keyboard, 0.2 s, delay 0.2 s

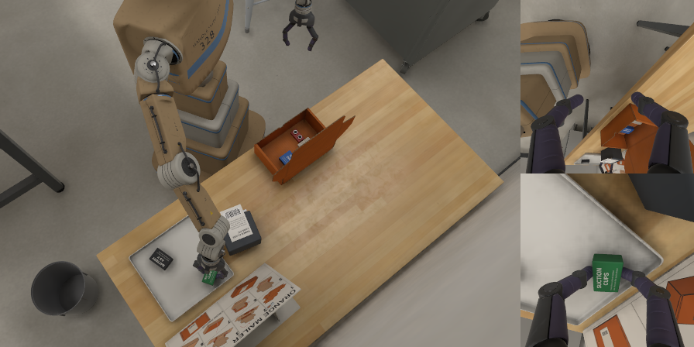R -127 1592 226, -7 98 -20, 95 0 -31, 34, tips 0 -26 146, 0 25 147. L 183 1456 1058, 0 95 -30, 94 -10 -31, 69, tips 0 43 146, 0 -43 146. Base. Camera 1613, 2 94 35, 100 -3 0

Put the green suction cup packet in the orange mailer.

R> a1 x15
